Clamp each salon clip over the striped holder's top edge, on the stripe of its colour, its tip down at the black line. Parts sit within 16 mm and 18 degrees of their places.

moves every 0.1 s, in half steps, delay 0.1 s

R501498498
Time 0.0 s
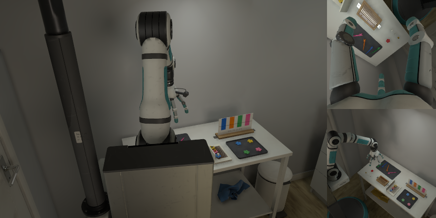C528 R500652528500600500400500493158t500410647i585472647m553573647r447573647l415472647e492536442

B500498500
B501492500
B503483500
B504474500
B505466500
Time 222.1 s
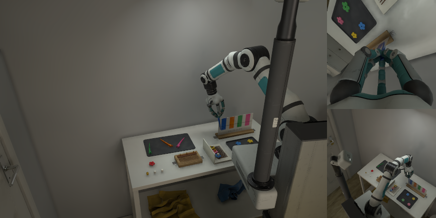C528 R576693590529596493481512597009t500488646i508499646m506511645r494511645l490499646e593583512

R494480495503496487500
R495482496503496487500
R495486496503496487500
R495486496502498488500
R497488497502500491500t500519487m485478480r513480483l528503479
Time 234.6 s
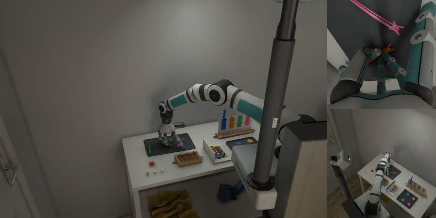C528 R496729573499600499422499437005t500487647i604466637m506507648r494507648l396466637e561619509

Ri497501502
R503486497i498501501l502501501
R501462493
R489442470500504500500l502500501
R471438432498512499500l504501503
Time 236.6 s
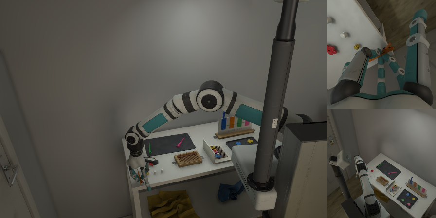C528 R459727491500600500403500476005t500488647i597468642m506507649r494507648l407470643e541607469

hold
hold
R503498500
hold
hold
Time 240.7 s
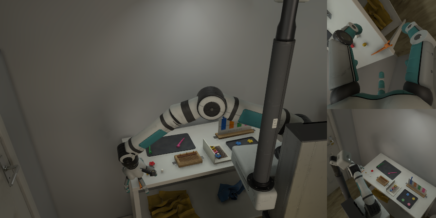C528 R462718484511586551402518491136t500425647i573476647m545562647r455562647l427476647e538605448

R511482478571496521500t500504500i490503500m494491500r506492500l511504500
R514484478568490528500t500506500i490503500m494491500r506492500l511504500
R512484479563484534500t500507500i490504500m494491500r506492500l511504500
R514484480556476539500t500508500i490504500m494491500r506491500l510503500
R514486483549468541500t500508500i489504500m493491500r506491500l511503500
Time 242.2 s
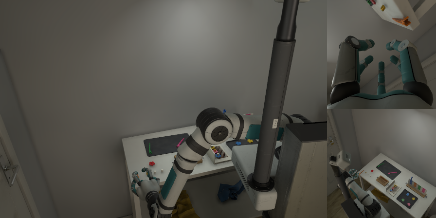C528 R465709477462511592409478465049t500463646i529491646m518525646r482524647l472491646e538613429

R503498505t500505498i490503496m494491496r507490496l510503496
Rt500501500i499500500m500499501r501499500l500500501
Rt500502501m501501501l499499501
Rt500507498i493502497m496495497r504495497l506502497
Rt500500501i502500500m501502500r498502500l498499500
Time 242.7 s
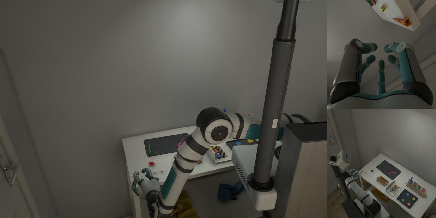C528 R465709477462511592409478465038t500471647i525492646m516521646r485521646l475492646e538612430

R503510500t500501500i500501500m499499500r500500499l501500500
R503532500t500498501i506498502m503504502r497505502l495498502
R500558500
R500578500500502500500
R499580507i501500501l499500501
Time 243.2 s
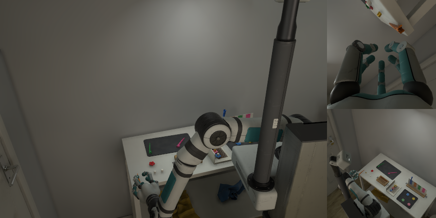C528 R464718477463511592409478466038t500472646i526491646m516521646r485522646l474491646e536624429

R497568516
R495548525r499500500
R495528527
R496512520
hold
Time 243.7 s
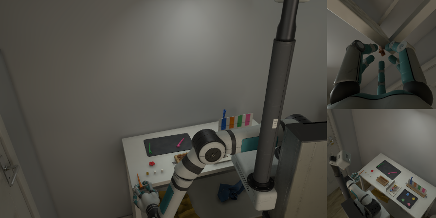C528 R463733482463511592409478466039t500472646i527492647m516522646r484522646l474491647e534636432

hold
hold
hold
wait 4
R503498503500500503500
hold
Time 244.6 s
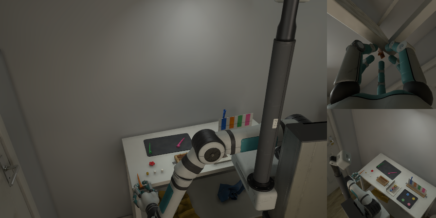C528 R463733482463511592409477466039t500472646i526492647m516522646r484522646l474491647e534636433

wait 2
R500500503t500503500i496501500m498498500r502498500l504501500
Rt500506500i493502500m496495500r504495500l507502500
Rt500509500i490503499m494492500r506492500l510503499
Rt500505500i494502499m497496500r503496500l506502499
Rt500505500i495502500m497496500r503496500l505502500
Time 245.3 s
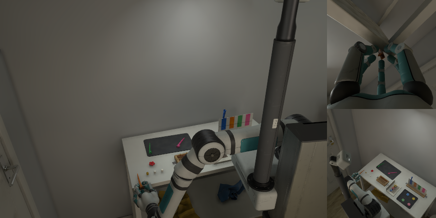C528 R463733483463511592409477466026t500479646i519494647m512517647r488517647l481494647e534636433

Rt500501499i498501499m499498499r501498499l502501499
Rt500504498i493502497m496494497r504494497l506502497
Rt500502500i499500500m499498500r501498500l501500500
Rt500501500i498500499m499498499r501498499l502501499
Rt500503499i495502498m497496498r503496498l505502498
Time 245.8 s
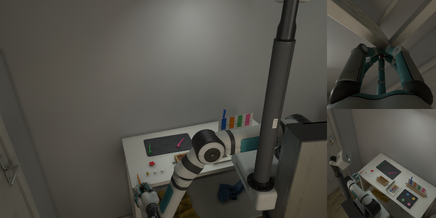C528 R463733483463511592409477466017t500483646i514495645m509513646r490513646l486495645e534636433

Rt500507496i490503494m494492494r506492494l510503494
Ri492503495
R502494501t500509496i492502496m494492495r506492495l508502496
R503478503t500512494i490503494m492489493r508489493l511503494
R502460507t500512493m492489492r508489492
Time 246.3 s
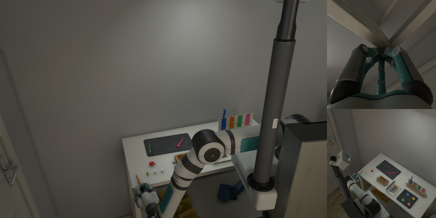C528 R463732483463511592409477466012t500484645i509497643m508511644r492511644l490497643e534634433

R495446525i490503494l511503493
R490444543m492489492r508489492
R490452546
R493466539
R496480523
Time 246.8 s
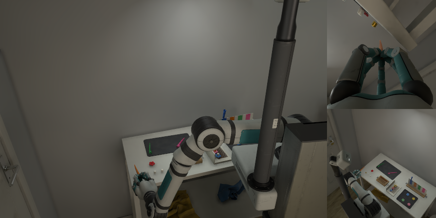C528 R461719491463511592409477466011t500484645i508497643m507510644r492510644l491497643e534623439

hold
hold
hold
Rt500515491i486504491m490485489r510485489l515504490
Rt500516490i485504490m490484488r510484488l516504489
hold
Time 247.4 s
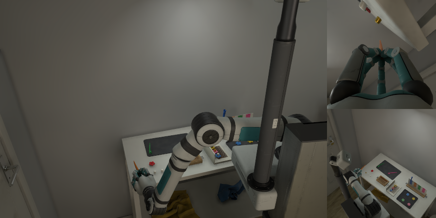C528 R460718493463511592409477466011t500485645i508497643m507510644r493510644l491497643e534622440

hold
Rt500518488i482505487m488482486r512482485l519505486
Rt500519487m488482485l520506485
Ri482505486
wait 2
R522488511498504493500
R546476526496510486500
R572460542494516479500
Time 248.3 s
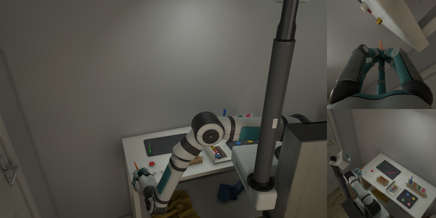C528 R463716495465513593407480468010t500485645i508497643m507510644r493510644l491497643e535617441

R591452550491522474500
R597448553489524475500
R600448555487526478500
R600450555485528480500i481504487m489482486r512481485l520505485
R600448555486528483500
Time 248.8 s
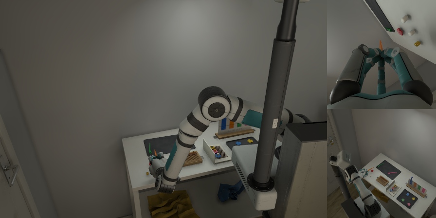C528 R489704509489528595401499489010t500485645i508497643m507510644r493510644l491497643e543594449

R599448557484528484500
R600450558483530489500
R601452556484530491500
R601456556482532493500
R603462558483532496500
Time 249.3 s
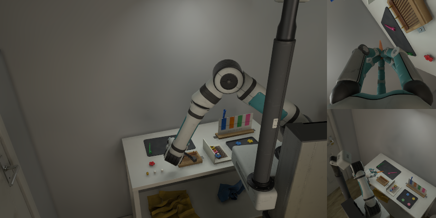C528 R517691524518542589402511514010t500485645i508497643m507510644r493510644l491497643e558575460

R606468560483534496500
R606474560483534499500
R606480560483534501500
R609486560483536501500
R609490560485538503500t500520487m490482486r511481485l521505485
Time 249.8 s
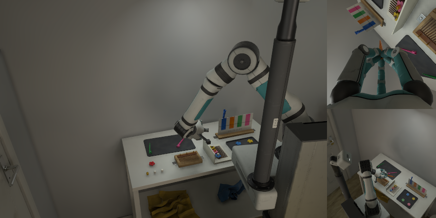C528 R546685541544556571411517542010t500485645i508497643m507510644r493510644l491497643e573566472

R606492560486538507500
R606490560487538510500
R609488560488538511500
R610490559490538512500
R610490559493538515500
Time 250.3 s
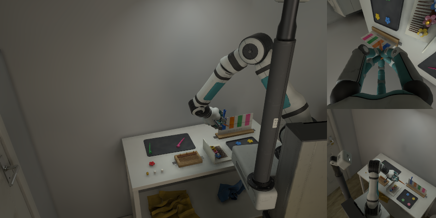C528 R577683557560568543430518569010t500485645i508497643m507510644r493510644l491497643e588563484

R609490560494536516500
R610490559497534516500
R610490559499534517500
R609492560499534517500
R609496560500532518500t500520486i481503486m491482487l521505484
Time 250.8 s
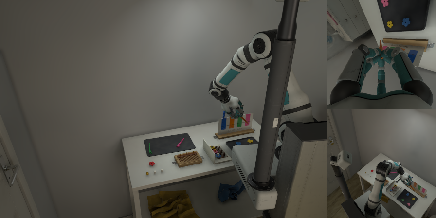C528 R607682574558579519455512588010t500485645i508497643m507510644r493510644l491497643e602563494

R607502566503528518500
R604508569506526518500
R596522573506522518500
R583532578506518518500
R555542572504510517500
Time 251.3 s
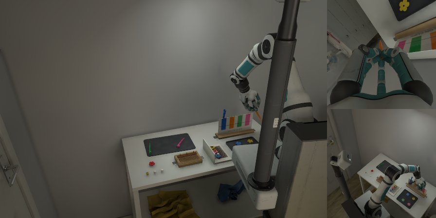C528 R634686593546588507477504597010t500485645i508497643m508510644r493510644l491497643e616572508

R522546561504504514500
R493540539502498510500
R479528522500494506500
R484512507
hold
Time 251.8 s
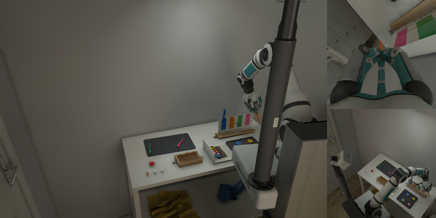C528 R636696606537592507478501598010t500485645i508497643m508510644r493510644l491497643e618581517

hold
R501498498t500521486m491483488r510481486
hold
R498496499
R496492499
R494492500503500500500
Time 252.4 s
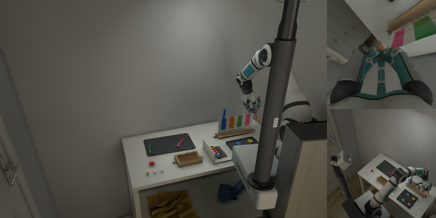C528 R635696606537592508478501598010t500485645i508497643m508510644r493510644l491497643e617580516

R496492502
R497494500
R500498500500498500500
R501498498
R503498497
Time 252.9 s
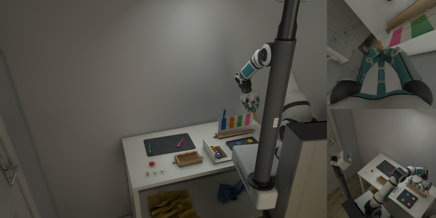C528 R634695606538592509477500597010t500485645i508497643m508510644r493510644l491497643e617580516

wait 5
R501498496
Ri481502486m491484489l522504484
hold
hold
hold
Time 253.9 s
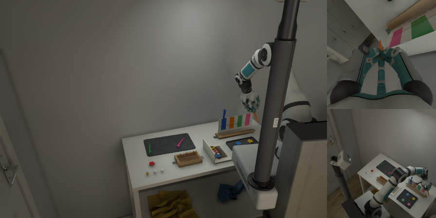C528 R634695606538592509477500597010t500485645i508497643m508510644r493510644l491497643e617580516

hold
R501498498
R500500500
R498500499
R498500496
R498498496
R498500496
hold
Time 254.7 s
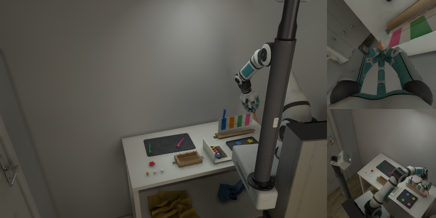C528 R633695606538592509477499597010t500485645i508497643m507510644r493510644l491497643e616580516

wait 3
R498500496
hold
R498500496t500522485r509482486l522504483
hold
hold
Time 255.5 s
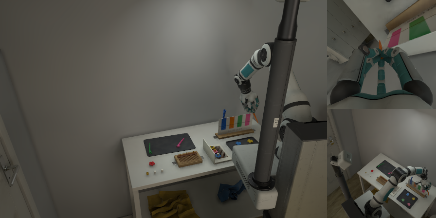C528 R633695606538592509477499597010t500485645i508497643m507510644r492509644l491497643e616580516

hold
R498500496493488499500
R498500496487476497500
R497498497485472496500
R495496496487474497500
R495494496490482499500
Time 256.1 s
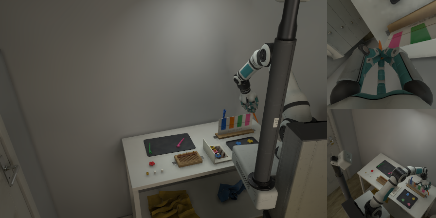C528 R633695606539592508462508592010t500485645i508497643m507510644r492509644l491497643e616581516

R494492495494492500500
R494492495
R494490495
hold
Rt500522484i480501486m492485489r510483487
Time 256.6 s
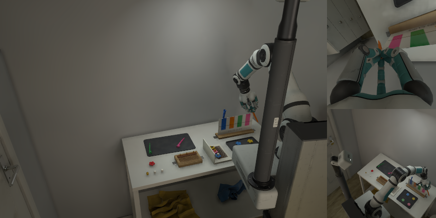C528 R632695606539592507456511589010t500485645i508497643m507510644r492509644l491497643e615580516

hold
hold
R498494496499498507500
R501494496498498514500t500521485
R505494497496500520500
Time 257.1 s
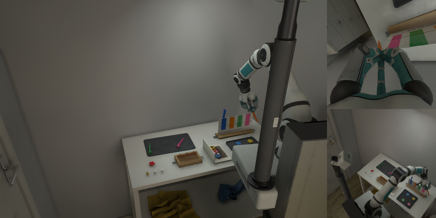C528 R632695606535594507455510589010t500485645i508497643m507510644r492509644l490497643e617580516

R507494498495500525500
R507494498495498527500
R507494498494498526500
R504494498496500517500
hold
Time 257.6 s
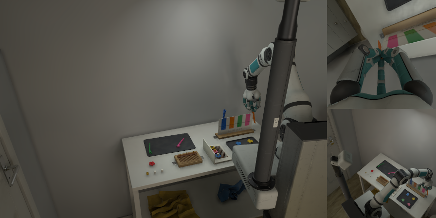C528 R634694606515599503453504588010t500485645i508497643m507510644r492509644l490497643e623580516

hold
R503496497495500509500
R504496498494500516500
R507496498494500523500t500522484i480500486m493485490r510484487
R508496499494500526500
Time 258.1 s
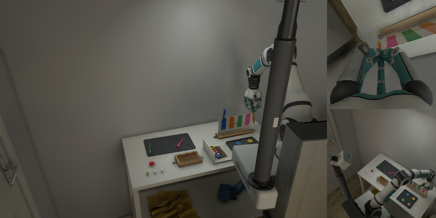C528 R634694606504600500453502588010t500485645i508497643m507510644r492509644l490497643e626581517

R508496499494504529500
R508496499494508529500t500521485
R508498499494514526500
R508498499494520523500
R507498498492522519500
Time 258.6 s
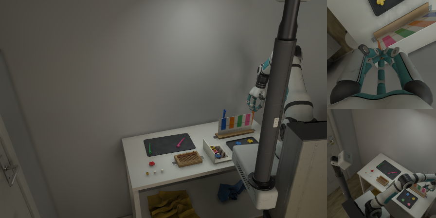C528 R636694607480598495463497593010t500485645i508497643m507510644r492509644l491497643e634586520

R505498497493520515500
R503498497496514507500
hold
Rl523503482
hold
hold
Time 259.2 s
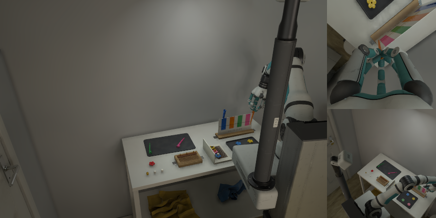C528 R636694607474596495473498596010t500485645i508497643m507510644r492510644l491497643e636588520

R498492496
R495486496501500498500
R491478495502500494500
R490472494502500491500
R484474494503500490500
R480478493503500487500
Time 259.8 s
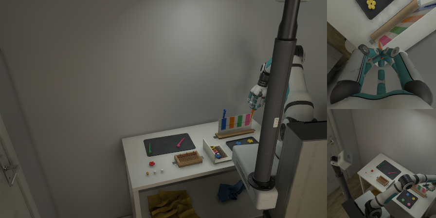C528 R634690606478598496473498596010t500485645i508497643m507510644r492510644l491497643e633583517

R472484490503498487500
R466490490502498488500
R465494489502500491500
R465498489502500494500
R472496490500500497500
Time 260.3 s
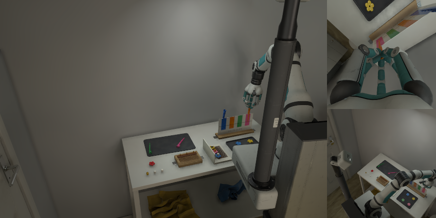C528 R626687604489599499472498596010t500485645i508497643m507510644r492510644l491497643e626577514

R478498492
hold
hold
hold
R491498495
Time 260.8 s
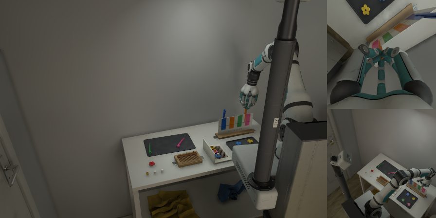C528 R622687603490599498472499596010t500485645i508497643m508510644r493510644l491497643e625577513

R478498492
R465496489501500498500
R456496487
R450496484i480499486r509484488
R449498483
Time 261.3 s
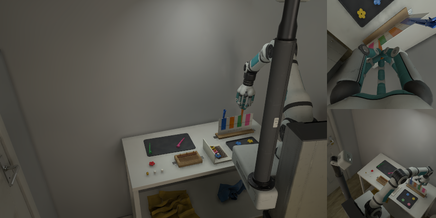C528 R614687601490600499472498596010t500485645i508497643m508510644r493510644l491497643e620575511

R450498484
R455498485
R465498489
R475498492
R487498494
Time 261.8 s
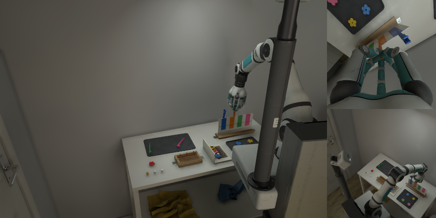C528 R601687597490600499472498596010t500485645i508497643m508510644r493509644l491497643e616573510

R491498495
hold
hold
hold
Rt500511493i490500494m496493496r505492495l513502492
Rt500499500i499500500m500499500r500499500l501500500
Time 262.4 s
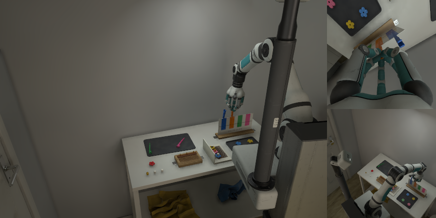C528 R599687597490600499472498596010t500485645i508497643m508510644r492510644l491497643e615573510

Ri501500500m500501500r500501500l499500500
Rm501501500r500501500
Rt500501499i501500499r500501499l499500499
Rt500500499i501500500m501501500r499501500l499500500
Rt500496499i506498500m503504499r496504499l494499500
Rt500493500i512496502m505506501r495506501l489497502
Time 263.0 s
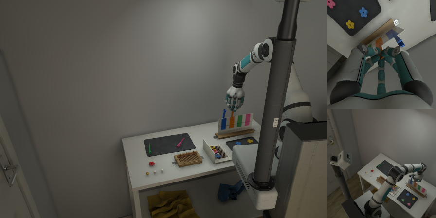C528 R599687597490600499472498596017t500481645i511496643m509512645r491512644l488496643e615573510

Rt500492501i513496503m505507502r496506502l488497503
Rt500496502i508497503r497505503l493497503
R503488497t500500501l497499502
R504470495i501500501r499502501
R503458490
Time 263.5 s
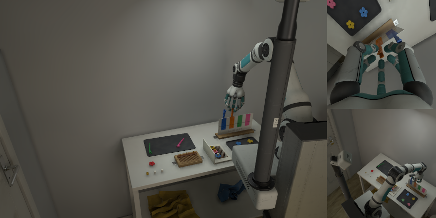C528 R599684597490600499472498596031t500475646i523492646m514519646r486519647l477493647e615572508

R505458481
R505470481m500501500
R505484491
hold
hold
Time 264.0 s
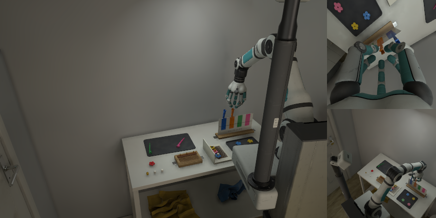C528 R600678594490600499472498596032t500476646i523492646m514520646r486519647l477493647e616568504

hold
B499504500
B498514500
B496526500
B495533500
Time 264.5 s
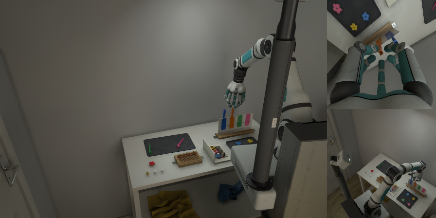C528 R596678593490599499472498596032t500476646i523492646m514520646r486519647l477493647e610568503

B495529500
B497516500
hold
hold
hold
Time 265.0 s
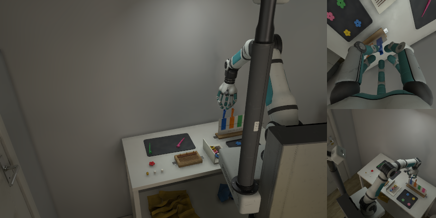C528 R587678591490599499472498596032t500476646i523492646m514520646r486519647l477493647e602569501

hold
hold
hold
hold
hold
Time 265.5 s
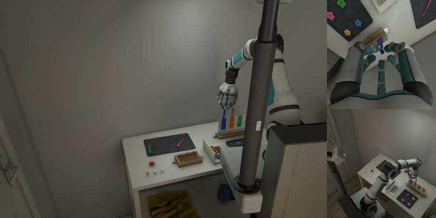C528 R587678591490600499472498596032t500476646i523492646m514520646r486519647l477493647e602568501

Rt500499501i502499501m501501501r499501501l498499501
Rt500487504i514496504m508510504r492511504l481494505
Rt500468506i543486506m521529506r479529506l456486505
Rt500447502i571477493m529540502r473537503l425476489
Rt500450496i569478483m528539497r470541496l429477478
Ri545485481m521529494r479530494
